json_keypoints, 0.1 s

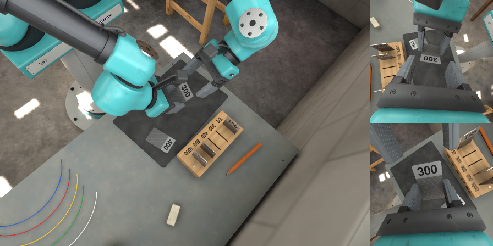R 662 -10 137, 25 62 -74, 92 -38 -1, 50. L 686 54 183, -28 -69 -67, -93 37 0, 68. Camera 841 -216 680, -18 30 -94, 75 66 7
{"right": {"points": [631.4, -84.3, 226.1, 629.2, 3.7, 137.4, 693.9, -23.1, 136.8]}, "left": {"points": [719.4, 136.6, 262.7, 645.4, 69.9, 182.6, 727.3, 37.2, 182.8]}}

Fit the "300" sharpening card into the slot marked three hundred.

{"right": {"points": [631.2, -84.3, 226.1, 633.7, 1.8, 137.3, 689.1, -21.2, 136.8]}, "left": {"points": [720.7, 135.8, 255.6, 645.2, 67.7, 178.1, 727.1, 34.6, 177.7]}}
